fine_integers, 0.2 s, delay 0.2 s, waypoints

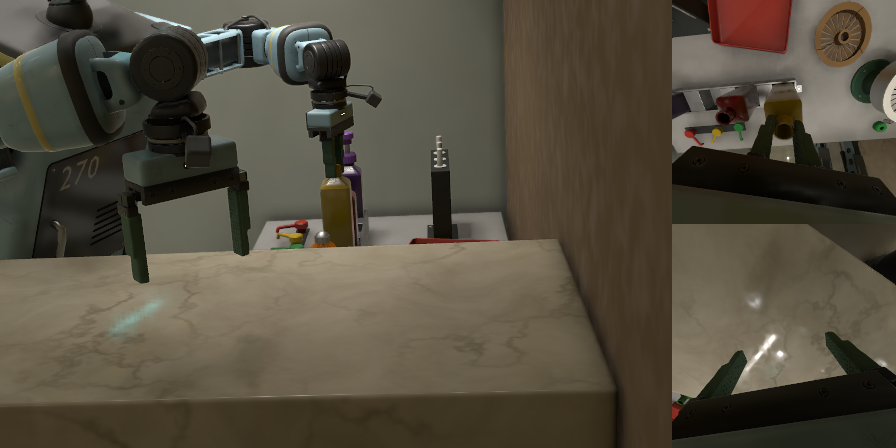R 551 -420 359, 0 1 -100, -50 -86 0, 110. L 321 422 233, 0 0 -100, 3 -100 0, 25. Base. Camera 1158 -1306 705, -42 86 -29, 91 42 -7
55149,-41996,35878,-30282,8179,76,11000,32122,42175,23300,-31391,-513,-60,2521,0,0,0

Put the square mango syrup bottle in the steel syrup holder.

55070,-41991,35905,-30294,7981,28,11000,32184,42215,22652,-31389,-353,-76,1830,-82,23,2
